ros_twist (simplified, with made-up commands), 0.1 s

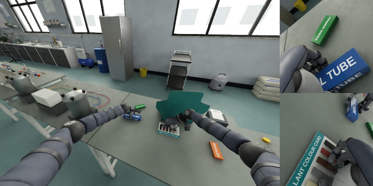R 597 -194 6, 0 0 -100, 25 97 0, 21, tips 17 21 106, 17 71 107, 6 43 72, -10 40 64, -21 39 58. L 701 109 19, 0 0 -100, -99 17 0, 42, tips 16 -17 125, 21 -73 125, 4 -74 125, -12 -72 122, -27 -73 109. Base. Head 4 35. Camera 137 6 666, 82 5 -57, 6 -100 0

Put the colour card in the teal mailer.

right_twist: {linear: {x: 0.000, y: 0.000, z: 0.009}, angular: {x: 0.00, y: 0.00, z: 0.00}}
right_gripper: {position: 0.005}
right_thumb: {thumb_x: 0.000, thumb_y: 0.000, thumb_z: 0.000}
right_index: {index_x: 0.000, index_y: 0.000, index_z: 0.000}
right_middle: {middle_x: 0.000, middle_y: 0.001, middle_z: -0.018}
right_ring: {ring_x: 0.000, ring_y: 0.000, ring_z: -0.017}
right_little: {little_x: 0.000, little_y: 0.000, little_z: 0.000}
left_twist: {linear: {x: -0.001, y: 0.002, z: 0.007}, angular: {x: 0.00, y: 0.00, z: 0.00}}
left_gripper: {position: 0.026}
left_thumb: {thumb_x: 0.000, thumb_y: 0.000, thumb_z: 0.000}
left_index: {index_x: 0.000, index_y: 0.016, index_z: 0.001}
left_middle: {middle_x: 0.000, middle_y: 0.011, middle_z: 0.001}
left_ring: {ring_x: 0.000, ring_y: 0.000, ring_z: 0.000}
left_little: {little_x: -0.003, little_y: 0.018, little_z: 0.000}
cmd_vel: {linear: {x: 0.000, y: 0.000}, angular: {z: 0.00}}
head: {pan: 0.00, tilt: 0.00}
